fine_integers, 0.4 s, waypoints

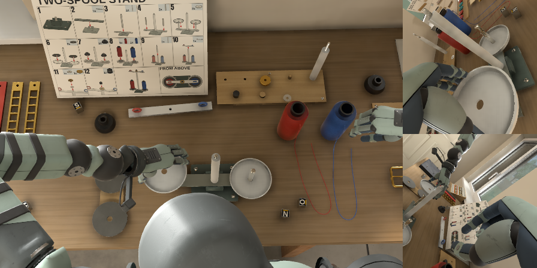R 381 -284 1072, 8 42 -91, 20 88 43, 7, tips 13 25 104, 13 53 106, 6 36 62, -9 33 55. L 369 118 907, 2 -4 -100, -41 91 -4, 81, tips 12 19 99, 18 -94 102, 3 -94 104, -10 -90 102. Base. Camera 77 30 1935, 35 0 -94, -3 -100 -1
38120,-28369,107158,3255,30122,6735,720,1289,2506,10404,1280,5347,10566,556,3626,6222,-854,3343,5535,36918,11774,90670,-6542,30642,-630,8060,1219,1876,9922,1838,-9433,10183,333,-9364,10364,-1032,-9017,10155,0,0,0

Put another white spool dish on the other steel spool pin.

38117,-28413,107158,3253,30117,6736,773,1284,2505,10400,1264,5331,10563,545,3688,6140,-853,3342,5494,37218,8870,89405,-6651,30636,-744,8060,1119,1277,10022,1703,-8394,10522,385,-8903,10466,-1051,-8639,10256,2,6,2
